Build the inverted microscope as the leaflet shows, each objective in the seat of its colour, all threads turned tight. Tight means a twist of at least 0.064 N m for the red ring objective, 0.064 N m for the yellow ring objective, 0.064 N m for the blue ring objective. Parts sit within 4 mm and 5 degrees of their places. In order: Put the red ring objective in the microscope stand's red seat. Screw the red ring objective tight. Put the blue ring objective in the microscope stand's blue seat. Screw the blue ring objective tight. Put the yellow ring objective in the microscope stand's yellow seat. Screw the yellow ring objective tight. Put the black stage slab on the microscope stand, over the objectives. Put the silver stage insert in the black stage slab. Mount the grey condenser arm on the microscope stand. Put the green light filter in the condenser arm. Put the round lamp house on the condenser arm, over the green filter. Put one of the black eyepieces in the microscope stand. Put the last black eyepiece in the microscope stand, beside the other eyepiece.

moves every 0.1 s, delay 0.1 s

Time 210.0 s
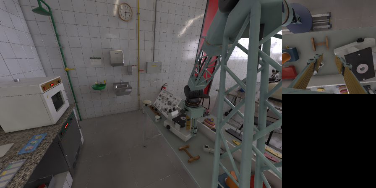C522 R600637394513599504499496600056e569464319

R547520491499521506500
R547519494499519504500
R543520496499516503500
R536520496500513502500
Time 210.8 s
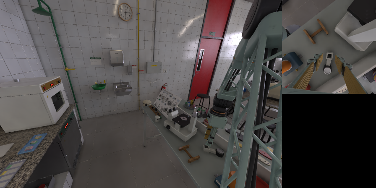C522 R631654390498600500541501591056e594475330

R500503500
hold
hold
R500504500
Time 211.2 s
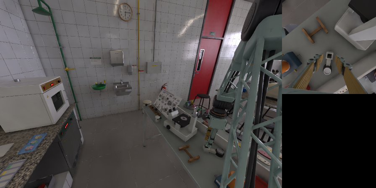C522 R631655390500600500541500591056e594476331

R501510500
R502517501
R502523500
R502527500501500499500
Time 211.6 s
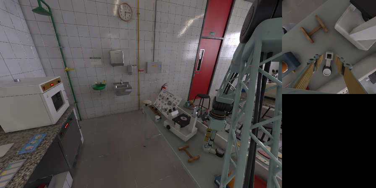C522 R631661390500600500541501591056e597479335

R502526500501499499500
R501521500
R501515501
R500508500
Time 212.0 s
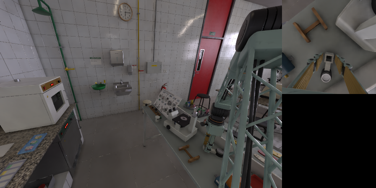C522 R632671390500600500540500592056e601485341

R500504500
hold
R500501500
hold
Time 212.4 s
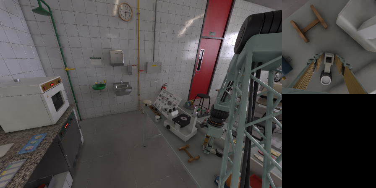C522 R632673390501600500540499592056e601485342

R500500500500500500466
hold
hold
hold
hold
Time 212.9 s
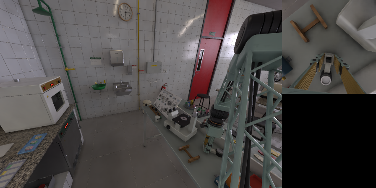C522 R632673390501600500540499592037e601485341

hold
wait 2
R500496500
R499491500
R494484498499496500500
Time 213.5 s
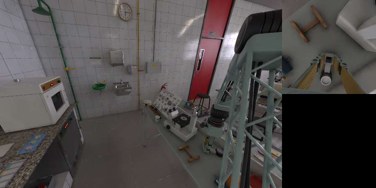C522 R632672390500600500540500592037e601484340

R487481496499491501500
R476478492497485502500
R466479489496479502500
R457481487495473503500
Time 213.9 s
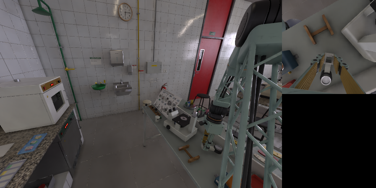C522 R622663386498600497519503598037e592478335

R454483486495470504500
R456482488495469506500
R460478493496467506500
R468471500498466505500
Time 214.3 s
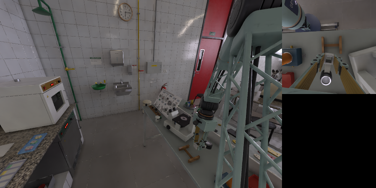C522 R603654381496599490470508595037e580471330

R477464507500466504500
R485457515502465504500
R490454520503465503500
R492452521504465502500
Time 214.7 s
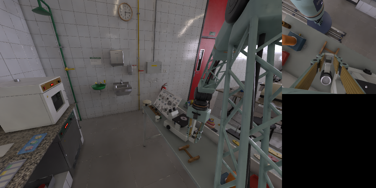C522 R595636387497600491425504566037e570465320

R493452523504464502500
R493452523504464501500
R494454523504465501500
R499457523504467501500
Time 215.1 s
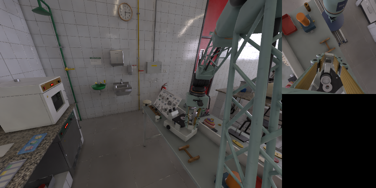C522 R592615396499600495401500516037e564460310

R507462525504470501500
R518469529503473501500
R527475531502476500500
R534480533502478499500
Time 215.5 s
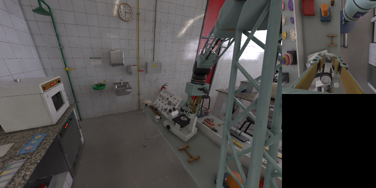C522 R596602407499600498403498477037e565460310

R536483532503480499500
R533489528503482499500
R527495523503485498500
R518501515503491498500
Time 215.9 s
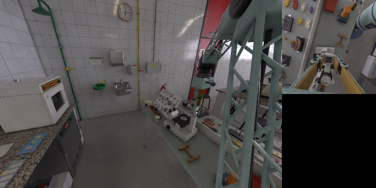C522 R612595421498600498415498447037e573466321

R510506508502495498500
R503508503
R500507501
R499503500501500500500
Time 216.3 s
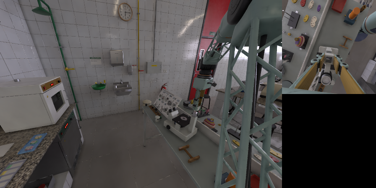C522 R615599423500600499418500443037e574467323

hold
R500499500
hold
R500500500501500501500
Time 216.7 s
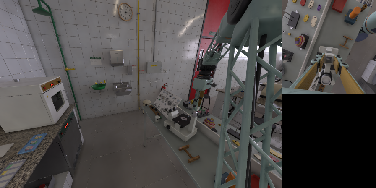C522 R615599424500600500418500443037e574467323

R500499500
hold
hold
R501503499
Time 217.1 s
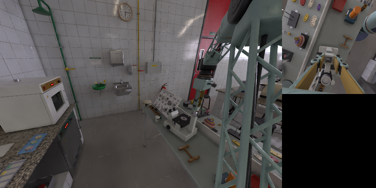C522 R615599424500600500418500443037e574467323

R501506498
R501508499
R500507500
R500506500500499500500
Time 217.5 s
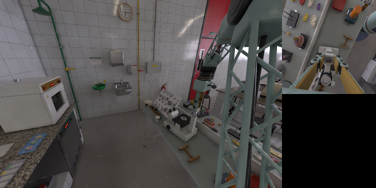C522 R615602423499600500418500443037e575467324

R500504500
R500503500
R499504500
R499506500
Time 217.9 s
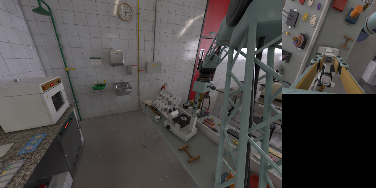C522 R615604423500600500418500442037e575468325

R500509500
R500514500
R500517500
R500515500
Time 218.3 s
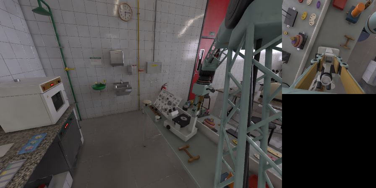C522 R615611423500600500418500442037e576469327

R500511500
R500507500
R500504500
hold
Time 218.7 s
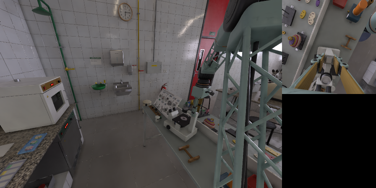C522 R615614423500600500418500442037e577470329

hold
hold
R500501500500500500511
hold
hold
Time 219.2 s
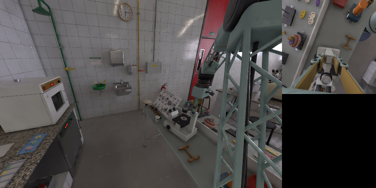C522 R615615423500600500418499442041e577470329

hold
hold
hold
R500496500
R499491500
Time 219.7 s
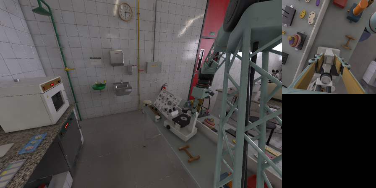C522 R615615423499600500418500442048e577470329

R498482501500501499500
R496476505501501498503
R489474512502502497500
R482477520504504496500
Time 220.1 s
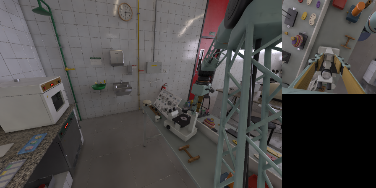C522 R613606425501600501418502443051e573467325

R474484529506506494500
R469491537508508493500
R465498540510508494500
R465502540511508495500
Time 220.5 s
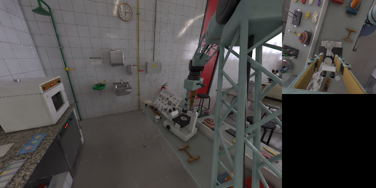C522 R601600438511599510413515453051e564467326

R466507539511509496500
R466513540511509498500
R465515539512509499500
R465515539513509500500
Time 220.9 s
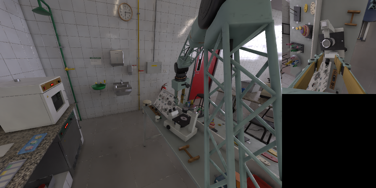C522 R586604456519596522408525469051e555470333

R466517538513509502500
R469520537512509503500
R472526532511509504500
R476533528511510506500
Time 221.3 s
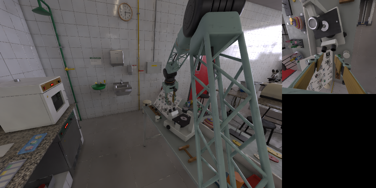C522 R571611472521592534405527487051e549475343

R482541522510511507500
R485547517509511508500
R486551515508511509500
R488550514507511510500
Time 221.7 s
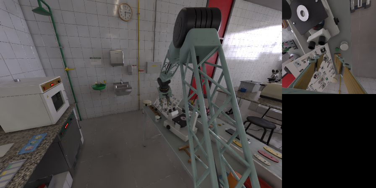C522 R562630481519589541402518507051e546483355

R489548514506510510500
R491545514506509509500
R495536512504507507500
R499527509502504505500
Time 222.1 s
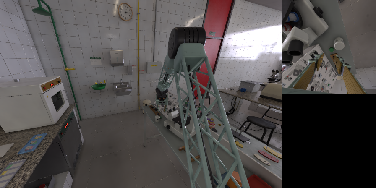C522 R557650488515588546403504524051e546493367

R501517506
R502510503501500501500
hold
R501501500
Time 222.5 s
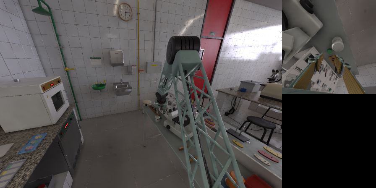C522 R557656490513588547403500526051e547496370

hold
hold
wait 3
R500504501
R501508504
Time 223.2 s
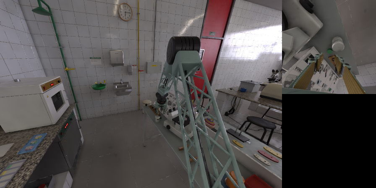C522 R557657491513587547403500526051e547497370

R502515508
R502520510
R502523512
R503523512
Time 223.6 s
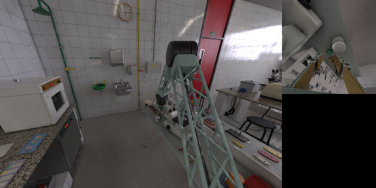C522 R558664494513588546403500526051e547503377

R502518510
R501513507
R501506504
R501504503
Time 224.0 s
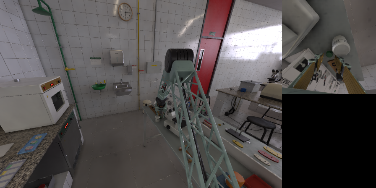C522 R559672498513588546403500526051e548508381

hold
hold
hold
hold
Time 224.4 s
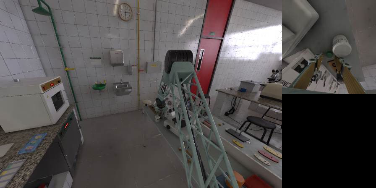C522 R559672498513588547403500526051e548509381

hold
R500500500500500500473
hold
hold
hold
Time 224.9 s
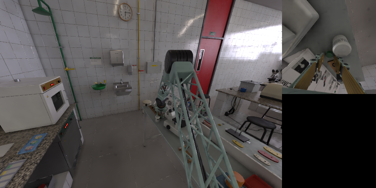C522 R559672498513588547403500526032e548509381

hold
hold
hold
R500500500500500500490
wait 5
R500495499
R500490498
R501481495
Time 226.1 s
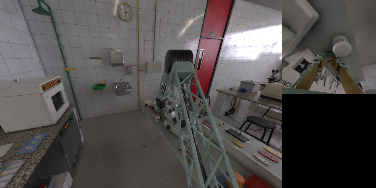C522 R559671498513587547403500526031e548507380

R503473493501500500500
R505462489
R508456486501500499500
R510453485501500499500
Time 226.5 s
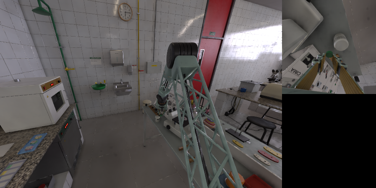C522 R560659495513587548403500526031e548500373

R511451485502501499500
R512451484502501499500
R513453483
R516456480501501499500
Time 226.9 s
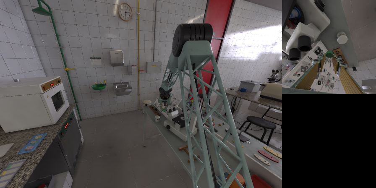C522 R566635488514584552403500526031e551483354

R518459477
R522463472499501499500
R526468468497501499500
R527471465497501499500
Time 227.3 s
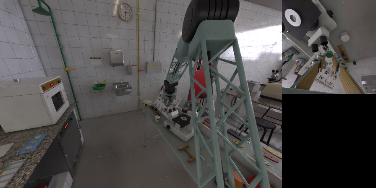C522 R574618476515584552404501527031e554472338

R528471464497501499500
R529472464497502500500
R529472464497502500500
R529473463497501500500
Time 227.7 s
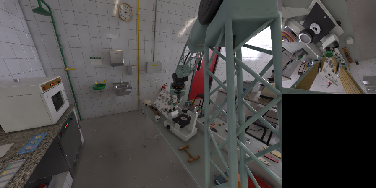C522 R587605461516585550404502528031e558464321

R528475463497501501500
R526482468497501501500
R522489473497500501500
R516499481497500501500
